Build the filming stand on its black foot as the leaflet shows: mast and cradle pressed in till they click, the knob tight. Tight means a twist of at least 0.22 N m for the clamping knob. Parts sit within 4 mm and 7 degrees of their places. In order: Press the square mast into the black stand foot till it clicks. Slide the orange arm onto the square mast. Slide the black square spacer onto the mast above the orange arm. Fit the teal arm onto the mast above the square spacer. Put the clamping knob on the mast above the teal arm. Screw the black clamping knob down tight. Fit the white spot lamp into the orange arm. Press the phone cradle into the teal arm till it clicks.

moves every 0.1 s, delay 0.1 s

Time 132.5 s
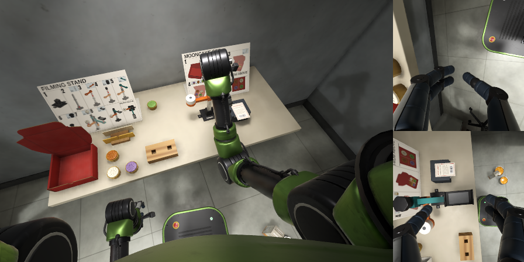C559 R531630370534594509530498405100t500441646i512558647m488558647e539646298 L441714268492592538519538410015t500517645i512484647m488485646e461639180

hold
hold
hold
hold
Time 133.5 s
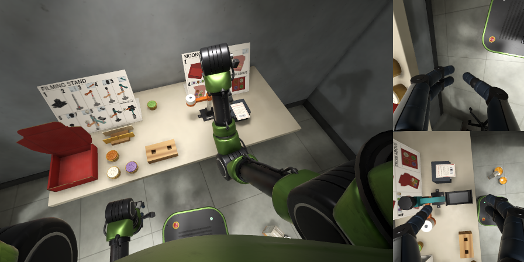C559 R531628370534594508530498405100t500441646i512558647m488558647e537644301 L441714268492592538519538410015t500517645i512484647m488485646e461639180

done
